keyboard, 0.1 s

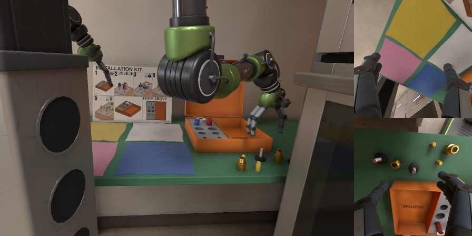R 329 226 691, 0 100 0, -97 0 -26, 103, tips 0 -61 146, 12 59 147, -12 58 147. L -336 110 828, 0 100 0, 83 0 56, 126, tips 0 75 145, 12 -74 147, -12 -74 147. Base. Camera 343, 1 27 96, 100 -5 0

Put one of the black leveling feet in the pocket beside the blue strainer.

R> f1 x21 thumb 0 4 0 index 0 -4 0 middle 0 -4 0
